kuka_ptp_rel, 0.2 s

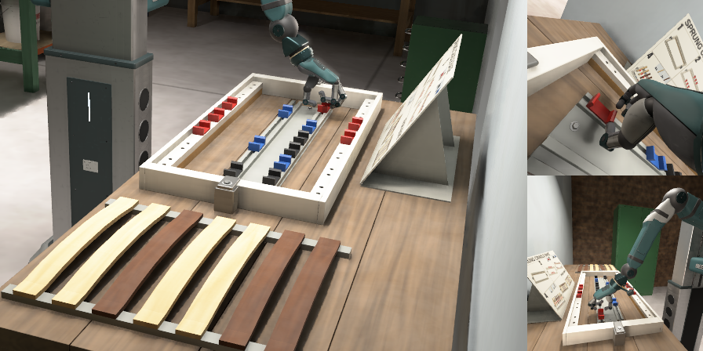R joints 97 60 97 -19 -8, -7 -607 23, -9 -7 -99, -1 -100 7, 21, tips 17 22 106, 17 72 108, 6 44 74. Torso joints 716. Base. Camera -1874 -962 649, 88 24 -40, 29 -95 7

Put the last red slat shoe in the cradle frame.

PTP_REL {A1 0.02, A2 0.47, A3 -0.32, A4 -0.14, A5 -0.01}
GRIP(14.7)
